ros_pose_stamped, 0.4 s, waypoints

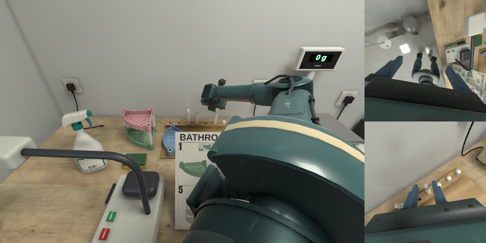R 320 -810 145, 9 -75 -66, -99 -12 0, 34. L 403 106 516, 0 0 -100, 0 -100 0, 110. Base. Head -58 34. Camera 75 -75 567, 43 -70 -57, -85 -52 0
right_pose: {position: {x: 0.3201, y: -0.8103, z: 0.1450}, orientation: {x: 0.681, y: -0.605, z: 0.309, w: 0.273}}
right_gripper: {position: 0.0340}
left_pose: {position: {x: 0.4027, y: 0.1062, z: 0.5163}, orientation: {x: 1.000, y: 0.000, z: 0.000, w: 0.000}}
left_gripper: {position: 0.1100}
base: {forward: 0.0000, left: 0.0000, turn_left: 0.000}
head: {pan: -1.020, tilt: 0.601}

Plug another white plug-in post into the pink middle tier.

right_pose: {position: {x: 0.3236, y: -0.8319, z: 0.0803}, orientation: {x: 0.681, y: -0.605, z: 0.309, w: 0.273}}
left_pose: {position: {x: 0.4028, y: 0.1062, z: 0.5163}, orientation: {x: 1.000, y: 0.000, z: 0.000, w: 0.000}}
head: {pan: -1.018, tilt: 0.601}
